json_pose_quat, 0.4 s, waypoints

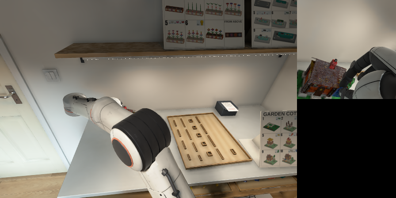R 681 286 163, 21 -18 -96, 65 -71 27, 0, tips 25 71 172, 32 88 176, 8 52 102, -13 47 96, -28 49 86. Base. Camera 31 150 704, 84 -7 -54, -9 -100 0
{"arm": {"position": [0.681, 0.286, 0.163], "rotation": [0.123, 0.922, 0.362, 0.063], "gripper": 0.000, "thumb": [0.025, 0.071, 0.172], "index": [0.032, 0.088, 0.176], "middle": [0.008, 0.052, 0.102], "ring": [-0.013, 0.047, 0.096], "little": [-0.028, 0.049, 0.086]}, "base": [0.000, 0.000, 0.000]}

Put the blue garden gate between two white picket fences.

{"arm": {"position": [0.684, 0.291, 0.165], "rotation": [0.121, 0.920, 0.366, 0.068], "thumb": [0.026, 0.082, 0.168], "index": [0.031, 0.078, 0.173], "middle": [0.008, 0.051, 0.102], "ring": [-0.013, 0.047, 0.095], "little": [-0.027, 0.049, 0.086]}, "base": [0.000, -0.001, 0.000]}
